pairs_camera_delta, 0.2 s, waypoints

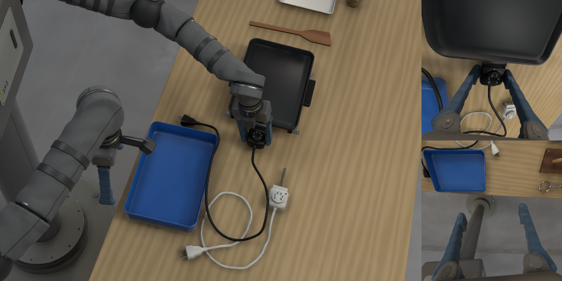R -222 71 1400, -5 51 86, -6 86 -51, 124. L 133 -10 1819, 16 53 83, 95 15 -27, 55. Camera 1597, 5 -51 -86

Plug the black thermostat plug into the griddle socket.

R: position x=+0 y=+1 z=+0 rotation rx=+0.0 ry=+0.0 rz=+0.0 | L: position x=+0 y=+0 z=-1 rotation rx=+0.0 ry=-0.3 rz=-0.5 grip=+19
